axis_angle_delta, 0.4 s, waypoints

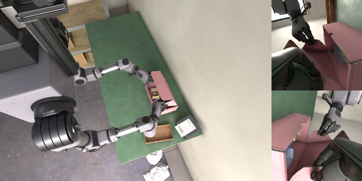R 516 -101 146, 91 13 -39, -6 98 19, 0, tips 15 41 124, 21 53 126, 5 54 125, -12 43 56, -28 40 50. L 516 104 146, 91 -11 -39, 4 98 -19, 0, tips 15 -38 124, 21 -50 125, 5 -52 125, -12 -43 55, -28 -40 51. Base. Camera 255 -382 1057, 10 43 -90, 96 -29 -3

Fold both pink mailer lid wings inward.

right position: -1.0 -0.7 -1.7; rotation: -0.29 -0.70 0.66 9.0; thumb: 0.2 1.8 -0.8; index: -0.1 -1.2 -0.5; middle: 0.0 -0.8 -0.4; ring: 0.0 0.0 0.0; little: 0.0 0.0 0.0
left position: -1.0 0.7 -1.6; rotation: 0.28 -0.68 -0.67 9.4; thumb: 0.3 -1.8 -0.7; index: -0.1 1.3 -0.5; middle: 0.0 0.8 -0.4; ring: 0.0 0.0 0.0; little: 0.0 0.0 0.0
base: 0.0 0.0 0.0
